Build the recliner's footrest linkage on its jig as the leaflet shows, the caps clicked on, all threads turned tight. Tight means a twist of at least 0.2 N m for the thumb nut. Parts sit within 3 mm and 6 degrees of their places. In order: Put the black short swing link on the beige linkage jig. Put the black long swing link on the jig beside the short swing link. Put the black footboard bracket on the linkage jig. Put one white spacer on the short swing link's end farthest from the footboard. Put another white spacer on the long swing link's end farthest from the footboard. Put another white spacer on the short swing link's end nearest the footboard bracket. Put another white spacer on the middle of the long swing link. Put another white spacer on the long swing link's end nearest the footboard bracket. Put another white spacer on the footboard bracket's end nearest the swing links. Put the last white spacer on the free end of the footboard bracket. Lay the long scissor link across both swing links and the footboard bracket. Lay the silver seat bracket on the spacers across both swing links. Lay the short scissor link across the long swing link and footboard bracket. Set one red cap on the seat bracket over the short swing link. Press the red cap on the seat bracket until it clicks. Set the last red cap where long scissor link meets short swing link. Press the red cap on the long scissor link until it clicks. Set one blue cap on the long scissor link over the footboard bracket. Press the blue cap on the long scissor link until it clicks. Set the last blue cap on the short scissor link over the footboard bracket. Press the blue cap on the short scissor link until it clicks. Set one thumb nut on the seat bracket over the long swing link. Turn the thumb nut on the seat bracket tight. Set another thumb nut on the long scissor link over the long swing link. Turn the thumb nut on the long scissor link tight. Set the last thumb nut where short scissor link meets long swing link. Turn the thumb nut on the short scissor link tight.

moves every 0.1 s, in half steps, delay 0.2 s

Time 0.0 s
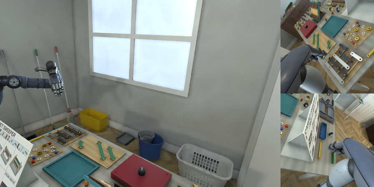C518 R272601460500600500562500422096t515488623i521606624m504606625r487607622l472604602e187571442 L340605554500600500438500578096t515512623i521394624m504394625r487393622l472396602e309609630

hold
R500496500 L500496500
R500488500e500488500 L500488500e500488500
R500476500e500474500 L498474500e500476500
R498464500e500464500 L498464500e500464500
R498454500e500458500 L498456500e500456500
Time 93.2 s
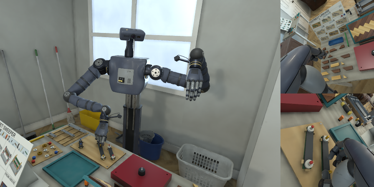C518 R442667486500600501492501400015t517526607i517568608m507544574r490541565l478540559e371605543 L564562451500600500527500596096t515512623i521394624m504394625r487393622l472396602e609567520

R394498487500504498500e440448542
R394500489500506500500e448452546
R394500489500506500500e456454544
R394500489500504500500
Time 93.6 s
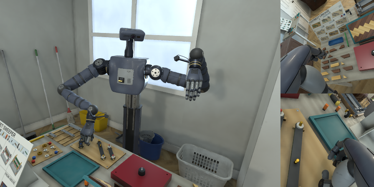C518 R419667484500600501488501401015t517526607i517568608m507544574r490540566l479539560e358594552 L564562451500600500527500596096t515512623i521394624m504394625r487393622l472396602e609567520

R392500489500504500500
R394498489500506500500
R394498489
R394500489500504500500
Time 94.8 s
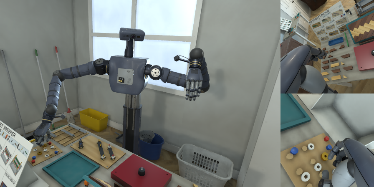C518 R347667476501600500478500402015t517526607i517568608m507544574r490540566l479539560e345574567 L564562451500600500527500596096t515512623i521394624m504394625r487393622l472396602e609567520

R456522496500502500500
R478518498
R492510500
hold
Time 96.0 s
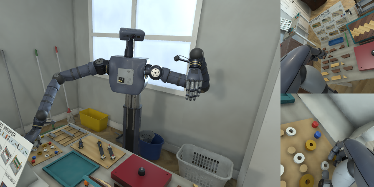C518 R339679476499600500476500403015t517526607i517568608m507544574r490540566l479539560e348579561 L564562451500600500527500596096t515512623i521394624m504394625r487393622l472396602e609567520

hold
hold
R500502500t500504500i500496501
Rt500505500
Ri500495500
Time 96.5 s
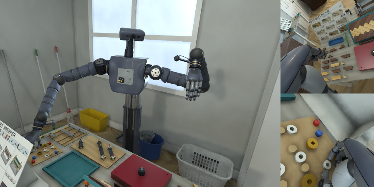C518 R339679475500600500476500403014t517526607i517567607m507544574r490540566l479539560e348580560 L564562451500600500527500596096t515512623i521394624m504394625r487393622l472396602e609567520

Ri501495500
Ri501495500
Rt500498500i500499500
Rt500501499i500498499m500500498r500500498l500500498
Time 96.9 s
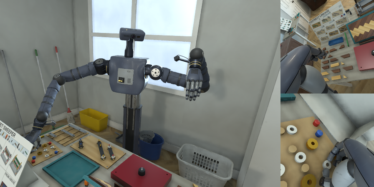C518 R339679475500600500476500403008t517530607i518562608m507544574r490540566l479539560e348580560 L564562451500600500527500596096t515512623i521394624m504394625r487393622l472396602e609567520

Rt501502498m500500497r500500497
Rt501505498i501496499m500500497r500500497l501500497
Rm500500497r500500497
Rm500500497r500500497l501501497
Rm500500497r500500497
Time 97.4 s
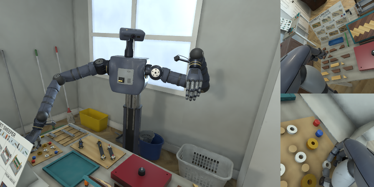C518 R339679475499600500476500403007t518531606i518562607m507544571r490540563l479539557e348580560 L564562451500600500527500596096t515512623i521394624m504394625r487393622l472396602e609567520

Rm500500497r500500497l500500498
R500500500m500500497r500501498l500500498
R500494500
R500486500
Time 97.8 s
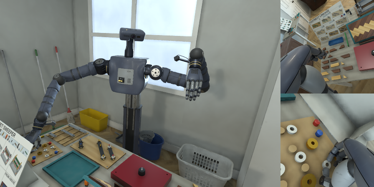C518 R339679476499600500476500403007t518531606i518562608m507544567r491540559l479540554e348580560 L564562451500600500527500596096t515512623i521394624m504394625r487393622l472396602e609567520

R500474500i500494498m500501499r499501499l500501499
R504466500e490476508
R520458502
R542456504
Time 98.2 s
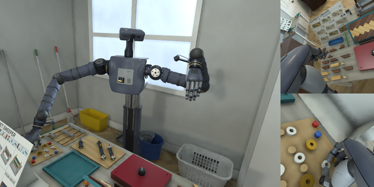C518 R339675476499600500476500403006t518532606i518561608m507545565r490541558l479540553e347577562 L564562451500600500527500596096t515512623i521394624m504394625r487393622l472396602e609567520

R570468509
R594482511
R606492511
R608498511
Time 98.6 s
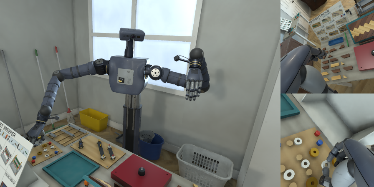C518 R353667477499600500476500403007t518531606i518561609m507545565r490541558l479541552e345576567 L564562451500600500527500596096t515512623i521394624m504394625r487393622l472396602e609567520

R610500513
R610500513e512526484
R610502513e514528476
R610502513e518534472
